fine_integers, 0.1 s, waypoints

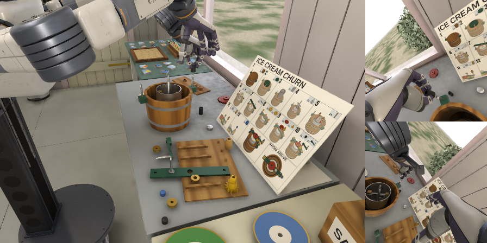R 600 -171 1112, 0 0 -100, 80 60 0, 96, tips 15 -12 123, 21 106 124, 4 106 125, -13 107 122, -28 104 102. L 646 52 1003, 1 1 -100, -92 -40 -1, 10, tips 16 -34 124, 24 -60 125, 6 -59 125, -10 -41 57, -22 -41 52. Base. Camera 431 -895 1341, 15 83 -53, 98 -18 0
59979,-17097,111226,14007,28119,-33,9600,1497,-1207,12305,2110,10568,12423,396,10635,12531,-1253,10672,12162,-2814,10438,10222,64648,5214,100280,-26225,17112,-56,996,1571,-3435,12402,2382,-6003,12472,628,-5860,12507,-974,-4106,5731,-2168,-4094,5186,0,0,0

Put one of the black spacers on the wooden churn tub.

59996,-17037,111191,13912,28184,-34,9600,1492,-1200,12307,2112,10562,12425,393,10631,12533,-1256,10666,12164,-2815,10434,10224,64288,4409,99984,-26071,17381,-43,0,1569,-4459,12098,2294,-5607,12368,604,-5306,12257,-982,-4120,5721,-2136,-4103,5172,-28,19,-9
